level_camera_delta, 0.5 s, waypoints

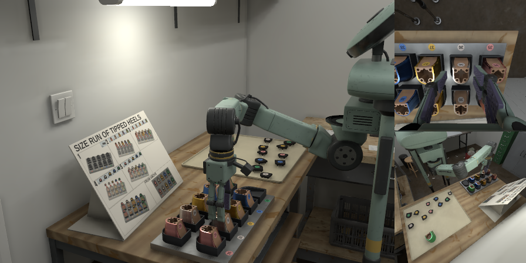R 56 508 968, 0 100 0, -45 0 -89, 57. Base. Camera 1451, -1 29 96, 100 2 0

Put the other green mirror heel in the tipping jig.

R517475650498549498508
